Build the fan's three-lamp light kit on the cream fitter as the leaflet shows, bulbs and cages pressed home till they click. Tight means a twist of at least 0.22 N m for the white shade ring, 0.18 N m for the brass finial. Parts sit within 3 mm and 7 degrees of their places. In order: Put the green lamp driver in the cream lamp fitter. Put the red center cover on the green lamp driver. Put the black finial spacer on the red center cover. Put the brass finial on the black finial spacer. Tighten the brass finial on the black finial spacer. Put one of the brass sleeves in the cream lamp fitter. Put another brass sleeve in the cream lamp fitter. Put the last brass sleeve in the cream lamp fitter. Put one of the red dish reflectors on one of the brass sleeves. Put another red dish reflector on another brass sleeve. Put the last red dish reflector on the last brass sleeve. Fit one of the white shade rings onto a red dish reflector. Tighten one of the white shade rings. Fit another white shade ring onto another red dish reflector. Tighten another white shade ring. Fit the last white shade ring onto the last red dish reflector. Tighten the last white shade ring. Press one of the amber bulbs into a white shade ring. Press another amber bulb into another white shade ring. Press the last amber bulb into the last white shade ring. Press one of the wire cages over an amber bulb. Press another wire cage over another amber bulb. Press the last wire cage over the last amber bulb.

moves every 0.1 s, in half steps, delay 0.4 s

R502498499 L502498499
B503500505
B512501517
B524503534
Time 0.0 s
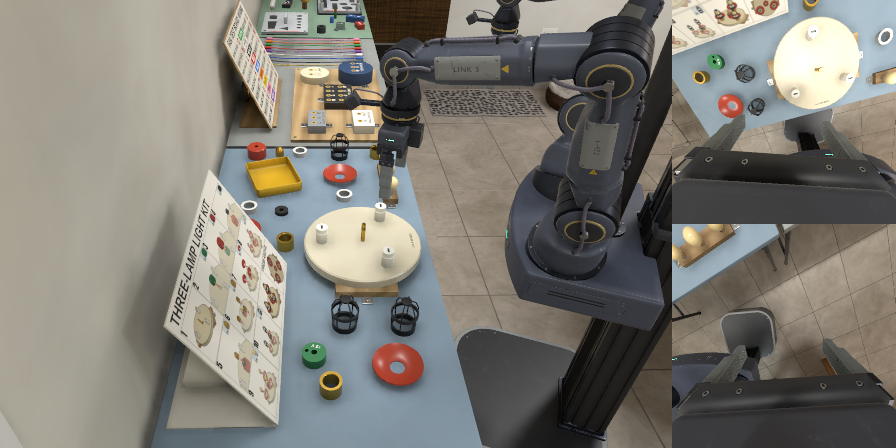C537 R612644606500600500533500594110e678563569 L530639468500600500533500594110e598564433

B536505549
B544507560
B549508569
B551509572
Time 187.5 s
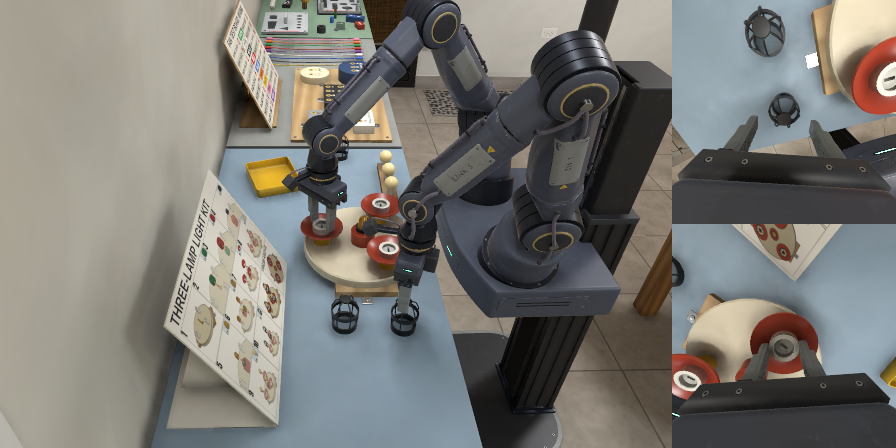C537 R496690497501600500435500576042e549578520 L540688439500600500533500594074e580565420

R500500500501612502500e523520448
R500500500503612501500
R500500500503612501500
R501500502502614499500
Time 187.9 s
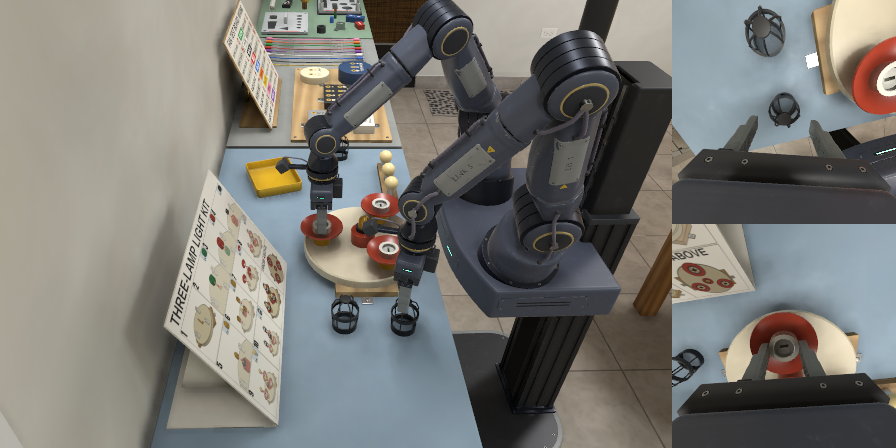C537 R496690497501600500512500599042e553579511 L540688439500600500533500594074e580565420

R501500502502614499500
R501500502502612499500e517532454
R501500502502610499500
R501500502502612499500
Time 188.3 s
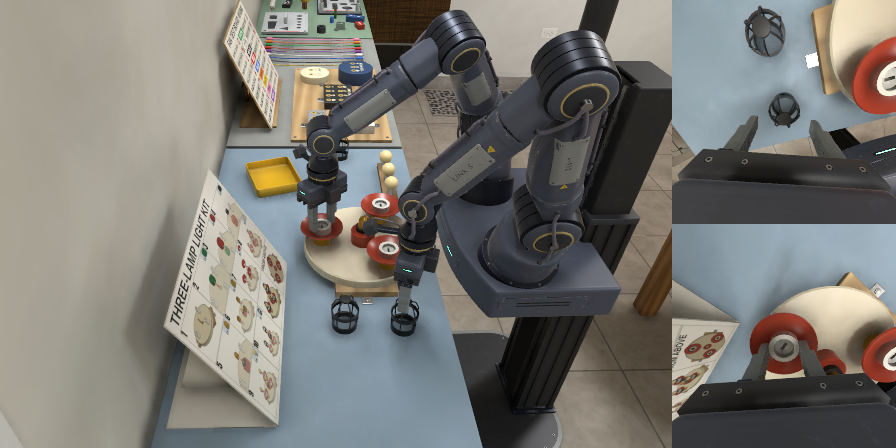C537 R496690497500600500581500559042e558583501 L540688439500600500533500594074e580565420

R501500502500612500500
R501500502500612500500e513536462
R501500502500606500500
R503500501500600500500
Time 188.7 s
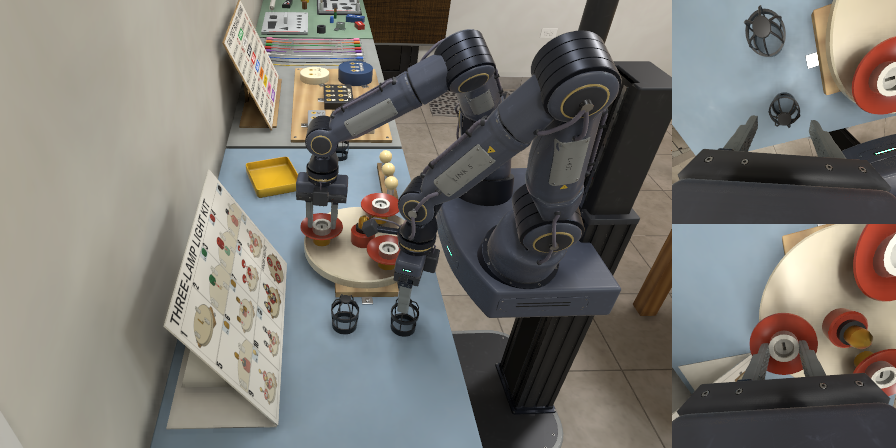C537 R496690497500600500598500482042e562588492 L540688439500600500533500594074e580565420

R503500501500586500500
R503500501500566500500e505524482
R503500501500544500500
R503500501500524500500
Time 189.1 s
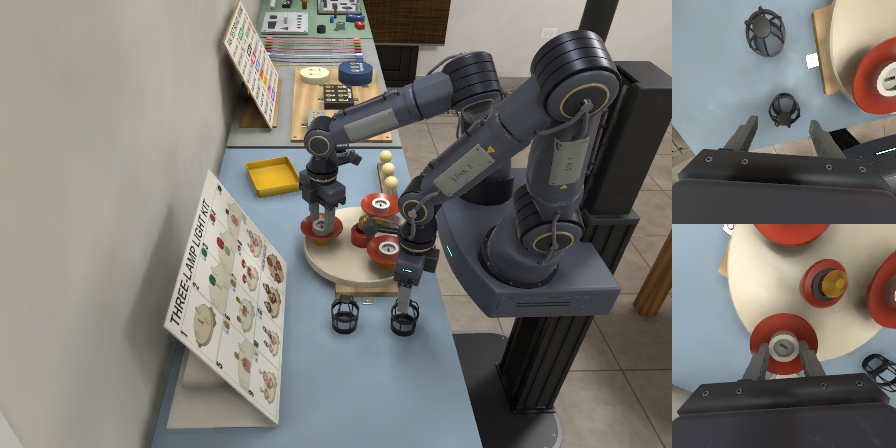C537 R496690497500600500557500418042e564595485 L540688439500600500533500594074e580565420

hold
hold
R503500501497506499513
hold
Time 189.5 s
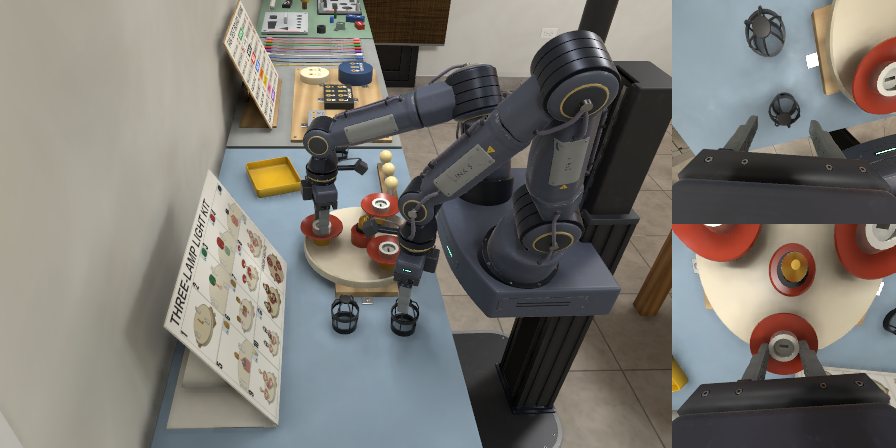C537 R496690497500600501522501402042e566599482 L540688439500600500533500594074e580565420

hold
R504500502500504500500
R502486503
R502462503
R512452525500492500500
